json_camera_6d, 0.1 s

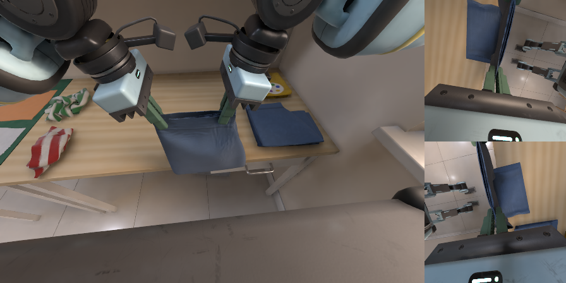R 24 -56 316, -26 56 79, -13 -83 54, 6. L -110 -43 306, 24 51 83, 12 83 -55, 5. Base. Head -6 54. Camera 1301, 0 -58 -81
{"right": {"position": [0.024, -0.056, 0.316], "rotation": [-0.957, -0.033, -0.288, -0.134, -0.830, 0.542], "gripper": 0.006}, "left": {"position": [-0.110, -0.043, 0.306], "rotation": [0.963, -0.231, -0.141, 0.119, 0.829, -0.546], "gripper": 0.005}, "base": [0.000, 0.000, 0.000], "head": [-0.100, 0.949]}

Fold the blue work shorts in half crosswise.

{"right": {"position": [0.019, -0.080, 0.335], "rotation": [-0.954, -0.026, -0.300, -0.142, -0.839, 0.525], "gripper": 0.006}, "left": {"position": [-0.116, -0.065, 0.326], "rotation": [0.962, -0.235, -0.140, 0.127, 0.838, -0.531], "gripper": 0.000}, "base": [0.000, 0.000, 0.000], "head": [-0.099, 0.949]}
